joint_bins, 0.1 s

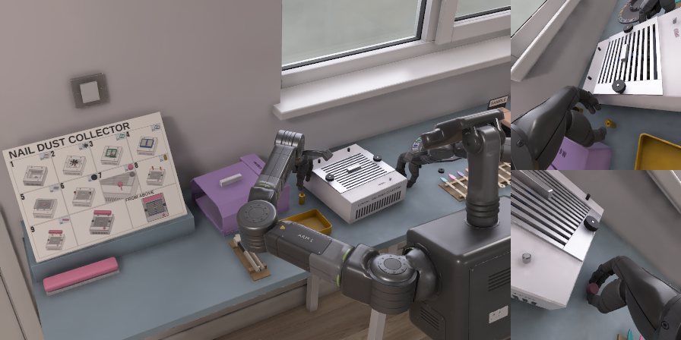R joints 98 56 -87 107 56 -66 57, 595 -246 15, 0 0 -100, 100 1 0, 15, tips 15 30 124, 24 61 125, 7 59 125, -9 40 59, -21 40 53. L joints 103 33 -80 78 86 -62 1, 660 99 82, 0 0 -100, -71 70 0, 35, tips 15 -22 124, 24 -71 125, 6 -72 125, -10 -41 66, -21 -39 60. Torso joints 128. Base. Camera -550 809 1099, 75 -34 -57, -43 -90 -2

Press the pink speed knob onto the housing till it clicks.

137 129 124 129 134 126 128 0 128 128 128 128 128 128 128 128 128 128 128 128 128 128 128 129 128 128 129 128 127 128 93 128 128 128 128 128 128 128 128 128 128 128 128 128 128 128 127 128 128 128
